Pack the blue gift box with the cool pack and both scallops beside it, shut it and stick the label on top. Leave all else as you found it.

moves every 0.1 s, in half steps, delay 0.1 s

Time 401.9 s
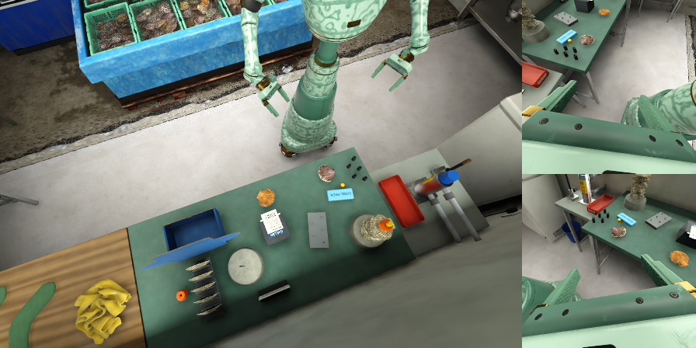C570 R524750422563557448450478416110e489687517 L647750455439563452451518585110e683691549

hold
B502498500
B506493501
B512485502
B517478503
B523472504
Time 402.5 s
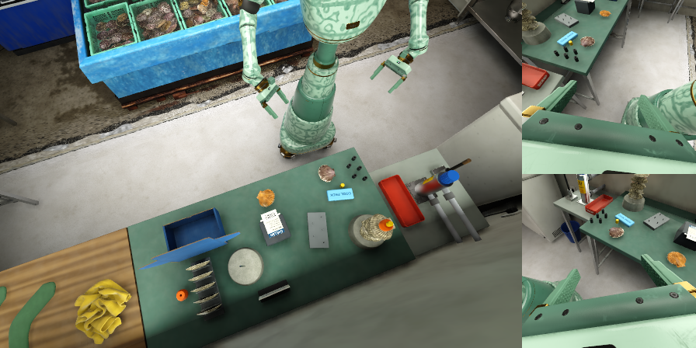C570 R520749416564557448451478416110e485687510 L643750449439563451451518585110e678691543

B527467505
B531462506
B533459506
B534458506
B535458506
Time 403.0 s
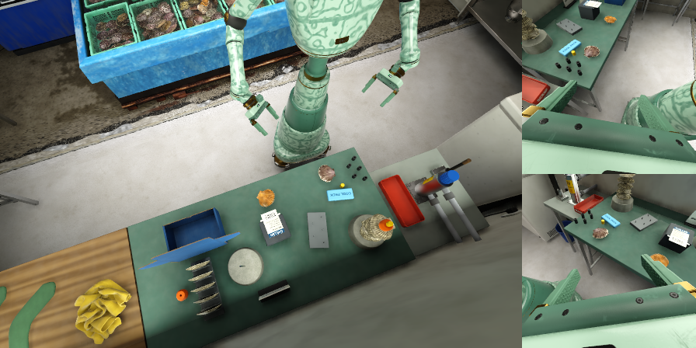C570 R506750392565557449453478415110e469687486 L628750428440563450449518584110e662691523

B535458506
B533459506
B530463505
B527466505
B522472504
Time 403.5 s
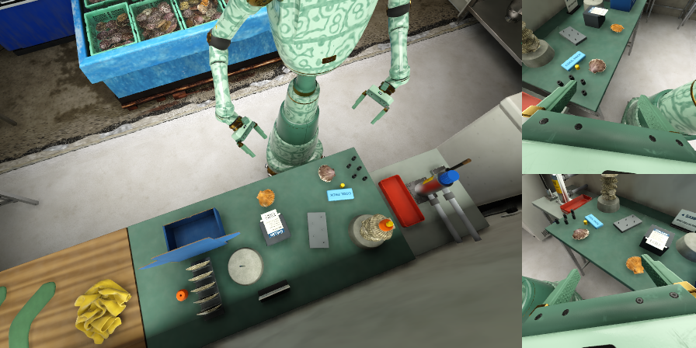C570 R493750368566557451454478414110e454687461 L614750406441563449447518583110e646691502

B517479503
B512485502
B506492501
hold
hold
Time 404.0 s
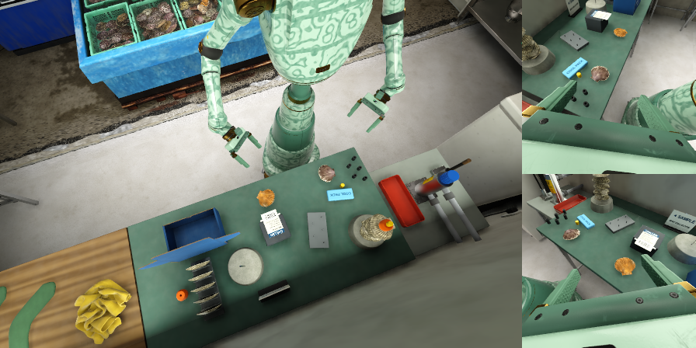C570 R489750360566557451455478413110e449687453 L609751399442563449447518583110e641691495

hold
hold
hold
hold
hold
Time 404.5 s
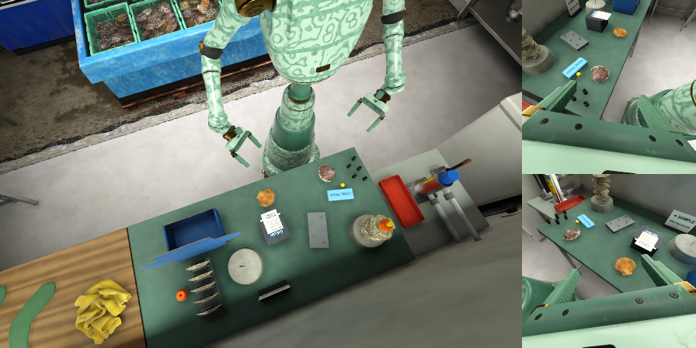C570 R489750360566557451455478413110e449687453 L609750399442563449447518583110e641691496

hold
L501498499499500499500
L504498490496502496500
L509494479491504489500
L517488464485506481500e514498483
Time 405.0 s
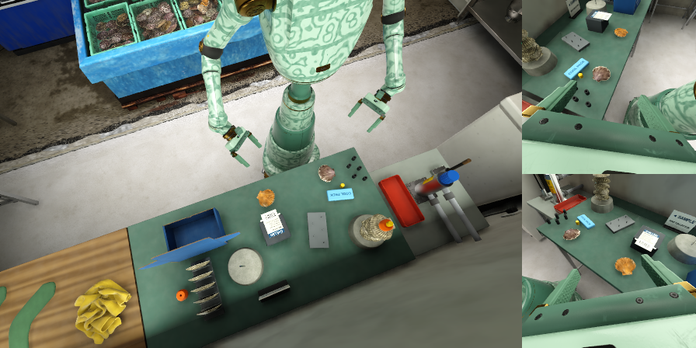C570 R489750360566557451455478413110e449687453 L611750397444563447449523583110e641691495

L524480448477508472500e522496474
L532472434469512465500e522496468
L537458420462514459500e523496461
L541444407456516450500e529492455
L544426398448518442500e533488451
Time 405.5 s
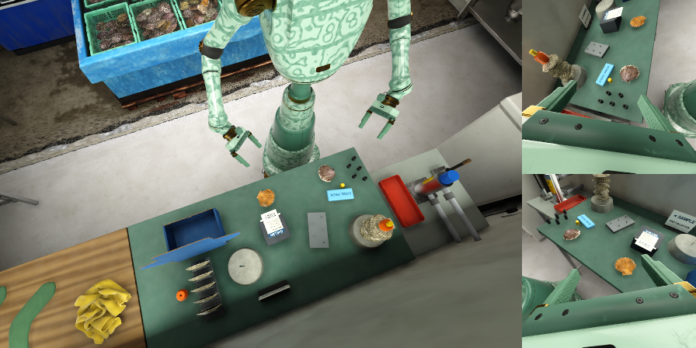C570 R489750360566557451455478413110e449687453 L620740377459562433474563574110e648690484

L544402390440520435500e534484447
L538380390436522431500e537478444
L528356392429526424500e539472441
L517336401423528416500e541466439
L499322417420528413500e541460439
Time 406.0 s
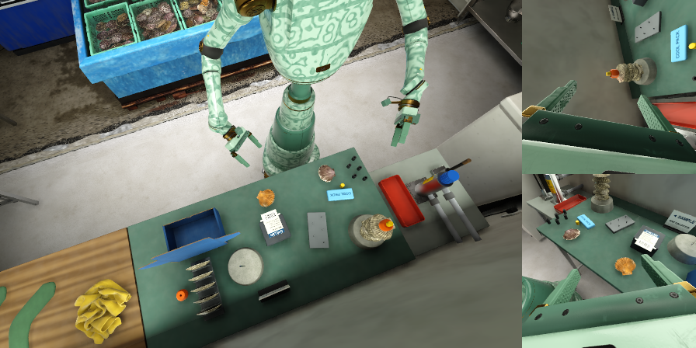C570 R489750360566557451455478413110e449687453 L628706348474532409544588519110e658683468

L483306434414530408500e542450441
L462308461413532406500
L442314486408534402500
L428336512410534401500
L420358535410536398500e537426461
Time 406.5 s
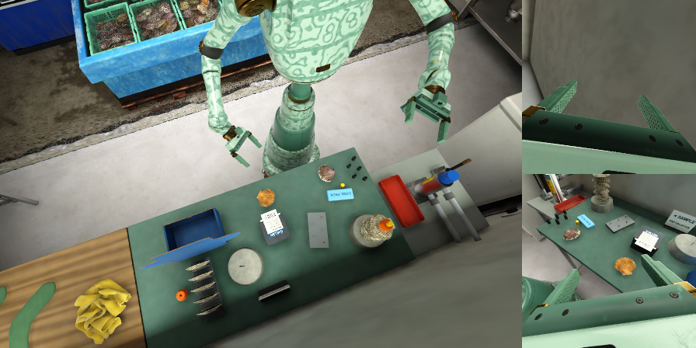C570 R489750360566557451455478413110e449687453 L616655339451485414587503450110e669667453

L419392553412536398500
L424428566415538398500
L438462571418538398500
L461494568425538399500
L483516561432538400500
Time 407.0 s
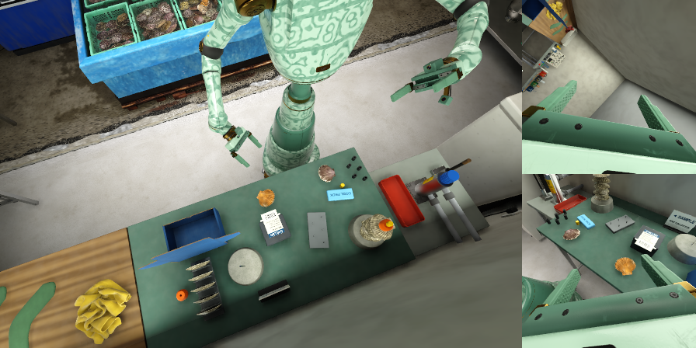C570 R489750360566557451455478413110e449687453 L598638356414499450517406471110e678645447

L508532552439536404500
L531540543447532408500
L552540533454530412500
L569536524461526416500
L580530515470522422500
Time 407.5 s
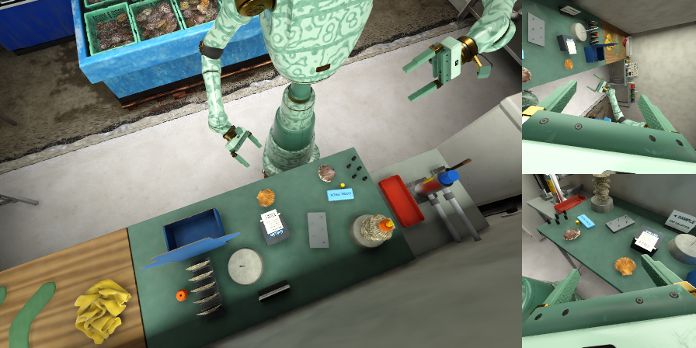C570 R489750360566557451455478413110e449687453 L608648367424553463436427525110e682628451

L584522510477518428500
L585512509481514435500
L582504506484510444500
L577498506489506451500
L567494505492504459500
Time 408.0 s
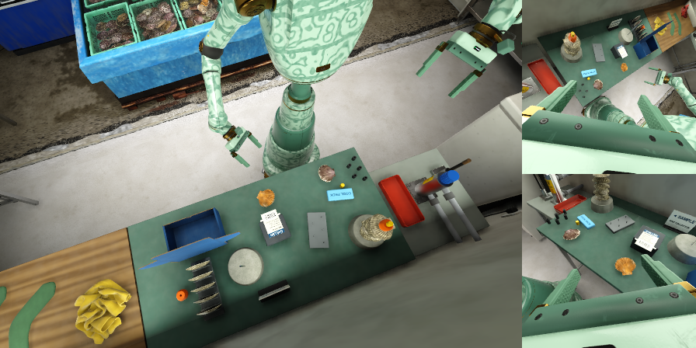C570 R489750360566557451455478413110e449687453 L631651369460581458412480543110e683618456

L554492504495504468500e500478511
L543494505496502475500e500480511
L530494503498500482500
L514496502
L503498500500500497500
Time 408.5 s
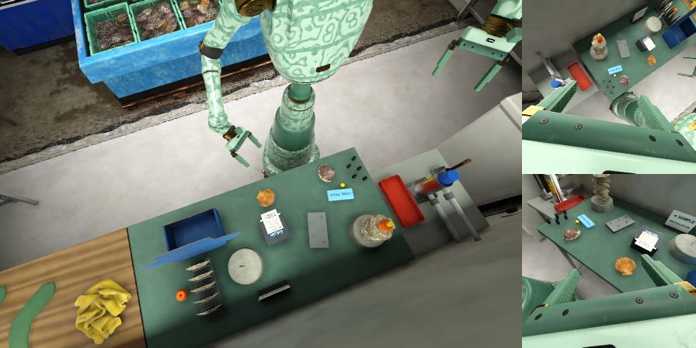C570 R489750360566557451455478413110e449687453 L641649370477587456411500545110e684614459

hold
hold
hold
hold
R506500497497498503500
R511504491493494507500
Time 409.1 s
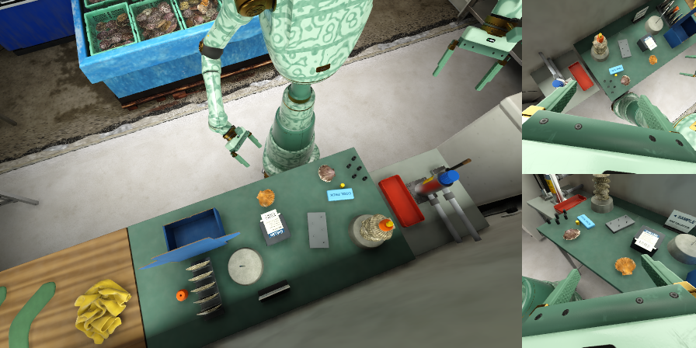C570 R489750360566557451456477413110e449687453 L641649370478587456411500545110e684614459

R519508485492490512500e498504482
R526510478488486516500e496504472
R533510474482482522500e499506466
R539510468478478526500e500506462
R544508462471474530500e502506455 L501500501
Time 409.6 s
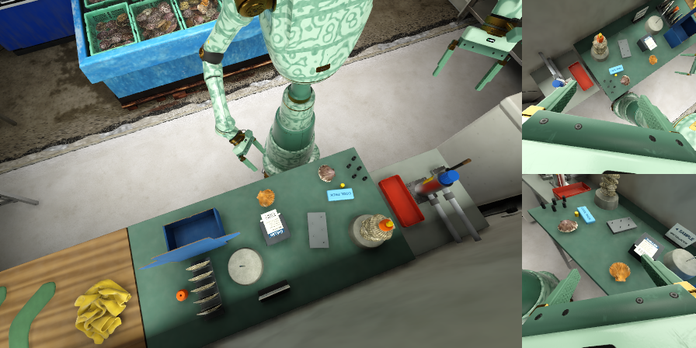C570 R497753353563561452474458413110e449688445 L641649370477587456411500545110e684614458

R548504455464470535500e501506449
R552498450459466538500e501504443
R557490446452462539500e503500439
R559480443445458541500e501496435
R562470443439454544500e501492432
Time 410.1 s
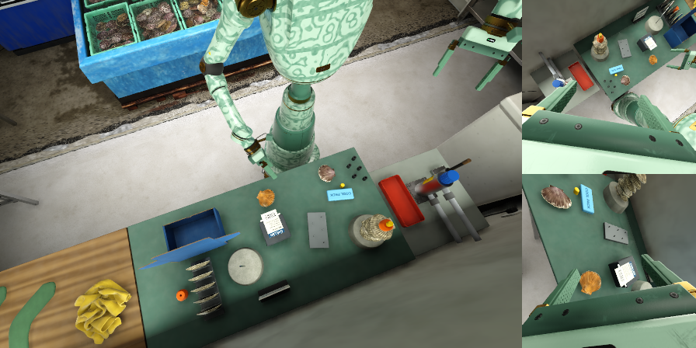C570 R513751339557562446523424439110e450689429 L641649370478587456411500545110e684614459

R568456443430450544500e502488431
R580430438419446542500e507486429
R597398438410446536500e514486427
R619362442399446531500e521486426
R629338457390446526500
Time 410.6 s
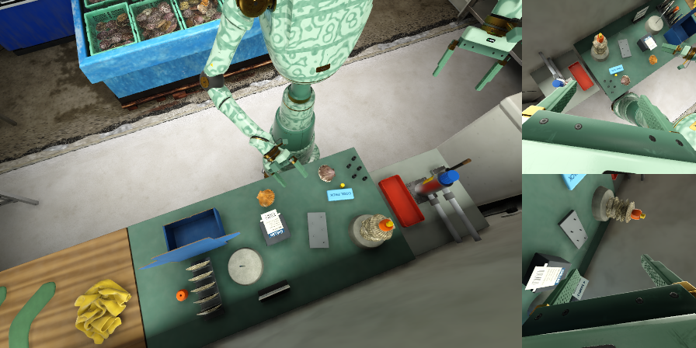C570 R537728322567535434564428527110e453686409 L641649370478587456411500545110e684615459

R637320484383444524500
R633320516380444522500
R624330549378444522500
R614348578375444519500e529458428
R600374601376444517500e531456433
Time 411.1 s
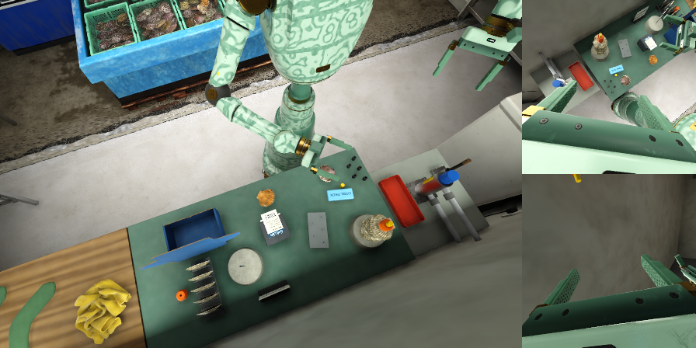C570 R573681329594490466535523591110e461677388 L641649370478587456411500545110e684614459

R581406612379444517500e529450437
R563432620377442516500e528444438
R543460615382442515500e527442443
R527480605386442513500e528440447
R512496589393444514500e527438454
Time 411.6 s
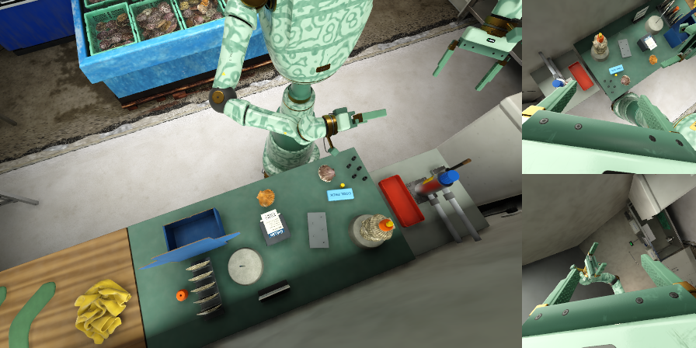C570 R589666360596504527491598519110e469662373 L642649370477587456411500545110e684615459

R500508569397446513500e526436458
R490518548404450514500e523438464
R482522527410452517500e522438468
R476524505416456516500e520436473
R473522488423460518500e518440478
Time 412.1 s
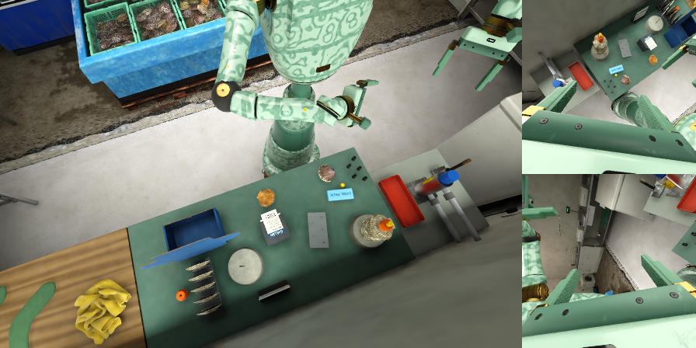C570 R586671371573553542490570429110e474645363 L642649370477587456411500545110e684615459

R473516480430466519500e515448484
R474512470438472519500e515450487
R475506465445474517500e512454490
R476502464452478515500e510460493
R479498467461484515500e508464494
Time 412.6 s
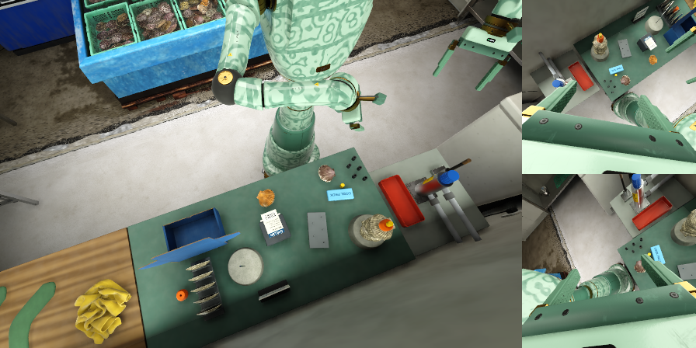C570 R579674362553583520506519402110e478632360 L642649370477587456411500545110e684614459

R484494471469488512500e510470495
R488494478478490509500e506476497
R491496486483494506500e507486498
R496498493492498503500
hold
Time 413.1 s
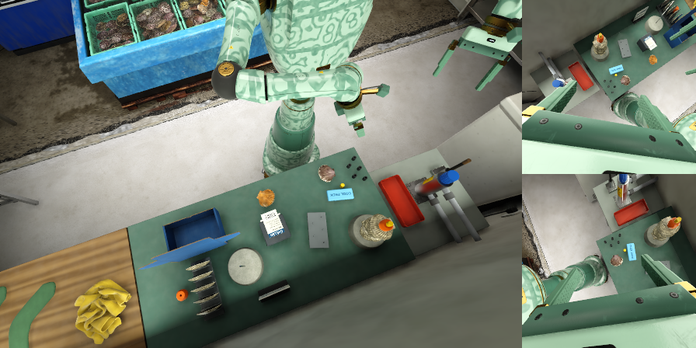C570 R576673357545589506513500401110e479627359 L642649370477587456411500545110e684614459

hold
hold
R499500501 L499502501
R499506501e500506500 L499506501e500510500
R499514501e501516499 L500512500e501520499
R500520500e501522499 L500520500e501530496
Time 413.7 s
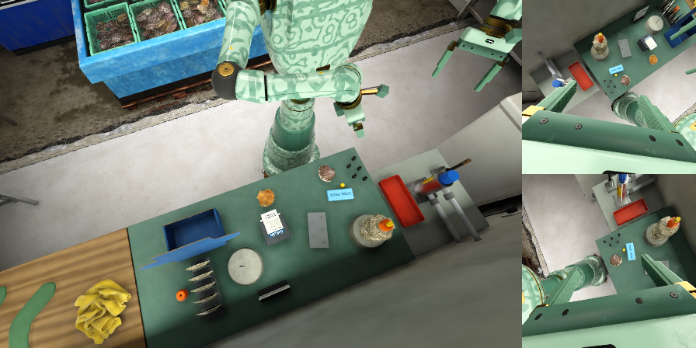C570 R576675357545589506513500401110e479629359 L641651370477587456411500545110e684617458

R500524500e501526499 L500526500e501534499
R499532501e501534499 L500532500e501540499
R499538501e501540499 L499536501e501546499
R500542500e501544499 L499542501e501550499
R500548500e501548499 L499550501e501554499
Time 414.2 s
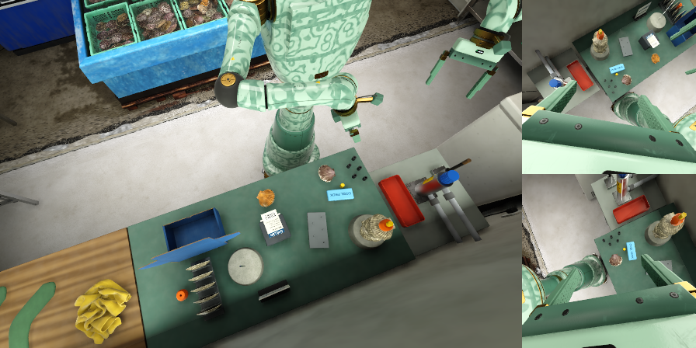C570 R576685357545589506513500401110e479639359 L641661370478587456411500545110e684629458

R501552501e501550499 L500552500e501554499
R500550503e501548499 L500550500e501550499
R499542501e501542499 L500542500e501544499
R499534499e500536497 L499534501e501538499
R499536501e500538497 L499536501e501542499
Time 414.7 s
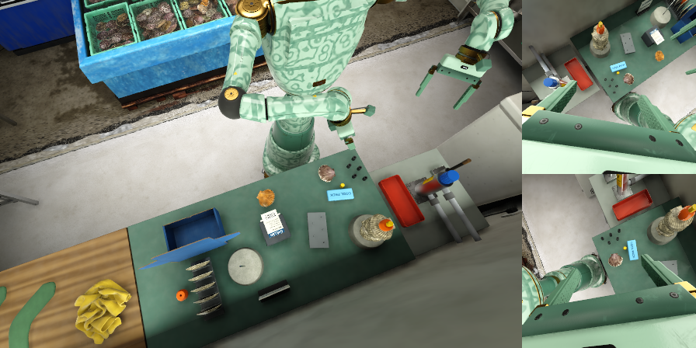C570 R576697357545589506513500401110e479651359 L641674370478587456411500545110e684642458

R499538501e500542497 L500538500e501546499
R500540500e501544496 L500540500e501546499
R500544500e501546496 L500542500e501548499
R500544500e501546496 L500544500e501550499
R499544501e501546496 L500544500e501550499
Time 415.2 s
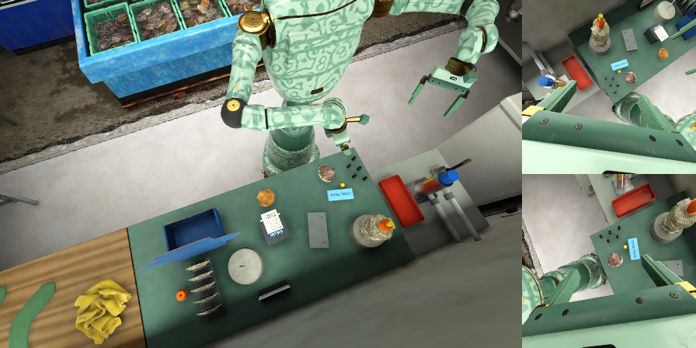C570 R576709357545589506513500401110e479664358 L642685370478587456411500545110e685655457

R499544501e501546496 L499544501e501548499
R500542500e501544496 L499542501e501546499
R500538500e501540496 L500538500e503542497
R501538501e501540496 L500538500e503542497
R500538500e501540496 L499538501e501542499
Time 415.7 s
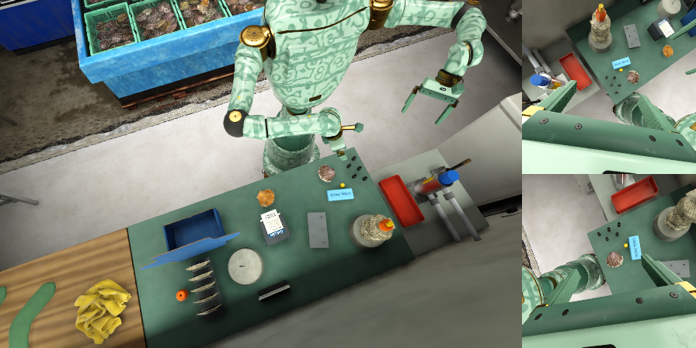C570 R576721357545589506512500401110e479676356 L642697370478587456411500545110e685667456

R499534501e501536496 L499536501e501538499
R499532501e500534494 L500532500e503536497
R500536500e501540493 L500536500e503540497
R500540500e501544493 L499540501e503546497
R500542500e501544493 L500542500e503546497
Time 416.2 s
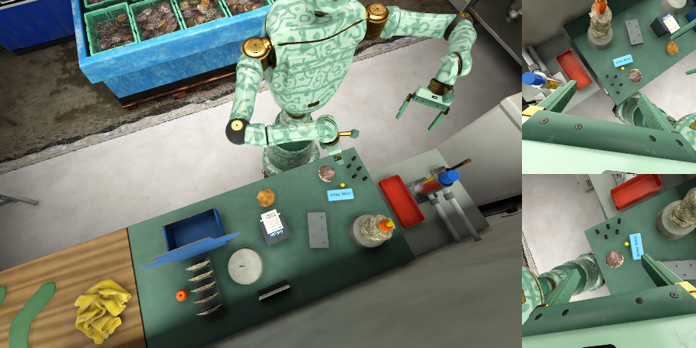C570 R576731357545589506513500401110e479687355 L641707370478587456411500545110e686679456

R499540501e501542493 L500540500e503544497
R499538501e501542493 L500538500e504544496
R500540500e503544491 L499540501e503546497
R500544500e503546491 L499544501501500501500e503548497
R499540501e503544491 L500540500e504544496
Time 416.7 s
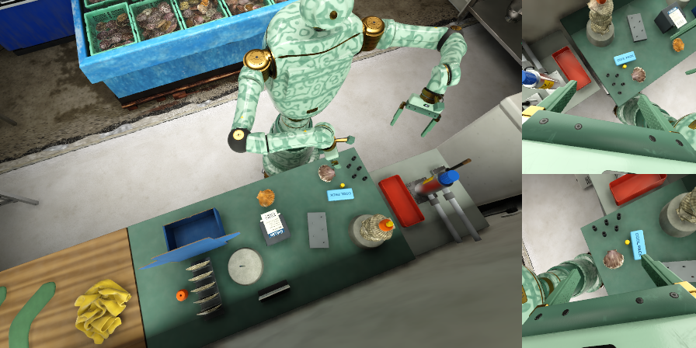C570 R576743357545589506512500401110e479699353 L641719370477587456411500545110e687691455

R499540501e501544490 L500540500e506544497
R499542501e501546490 L499542501e506548497
R500542500e503546489 L499544501e504548496
R500542500e503546489 L500542500e504548496
R500544500e503548489 L500542500e504550496
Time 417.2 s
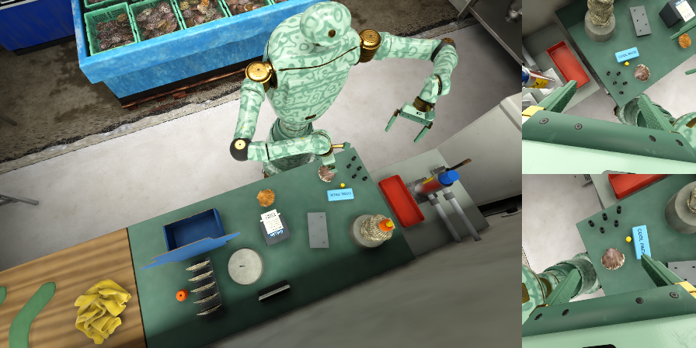C570 R576755356545589506512500401110e479711350 L642731370477587456411499545110e688704453

R499542501e503548489 L499544501e506548497
R500544503e503548489 L500544503e506550497
R500540500e504546487 L501538501e504548496
R500538500e504544487 L500538500e506546494
R499536501e504544487 L499536501e506546494
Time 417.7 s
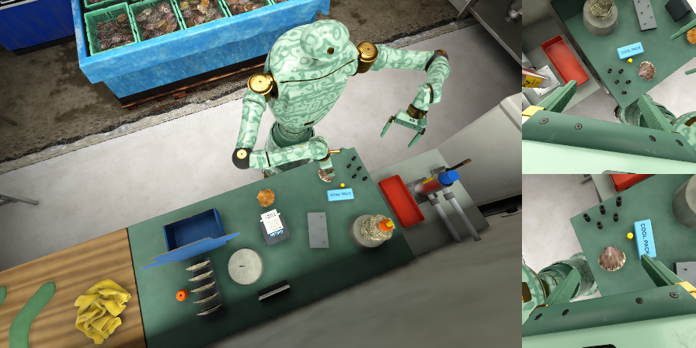C570 R576766357545589506513500401110e479724347 L642743370477587456411499545110e690717452

R499532501e504542487 L499532501e506544494
R499524501e503534489 L499524501e506536494
R499518501e503524491 L499516501e503526497
R500512503e504514496 L499510501e501518499
Re501508499 L499506501499500499500e500512500
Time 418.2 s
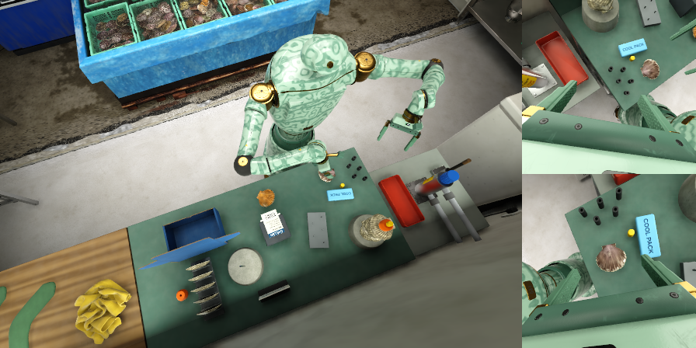C570 R576773357545589506512500401110e479732344 L641749370477587456411499545110e691726451

hold
hold
hold
R500506500 L500506500e501510499
R500520500e503526494 L500522500501500501500e503530494
